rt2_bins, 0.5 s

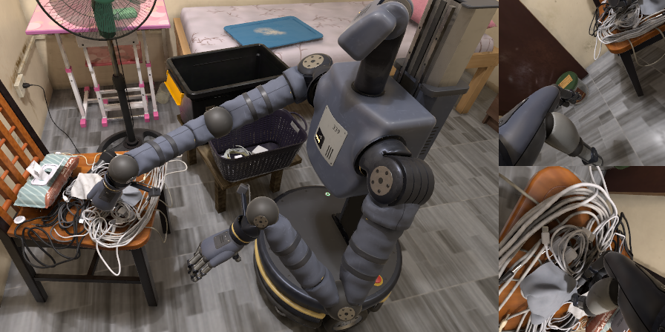R 718 -150 497, 10 -80 -60, 61 52 -59, 7, tips 15 31 124, 15 62 125, 6 43 74, -10 41 66, -21 39 60. L 455 160 515, 0 0 -100, -100 0 0, 96, tips 15 12 123, 21 -106 124, 4 -106 125, -13 -107 122, -28 -104 102. Camera 540 626 1317, -23 -69 -69, -96 26 6

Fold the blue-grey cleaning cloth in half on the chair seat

0 128 128 128 128 128 128 236 128 128 128 127 129 128 128 128 128 128 128 128 128 128 128 128 128 128 128 128 128 0 128 128 128 128 128 128 128 128 128 128 128 128 128 128 128
